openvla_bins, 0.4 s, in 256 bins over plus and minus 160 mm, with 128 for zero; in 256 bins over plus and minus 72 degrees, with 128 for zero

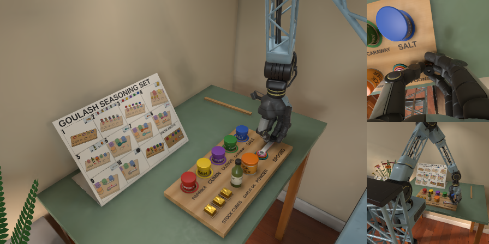R 329 50 991, 8 82 57, 82 -38 43, 17, tips 0 -18 176, 30 1 173, 0 22 178, -30 12 179. Camera 686, -5 -82 -58

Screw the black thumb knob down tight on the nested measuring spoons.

131 127 129 131 172 159 3 128 128 128 128 128 128 128 128 128 128 128 128
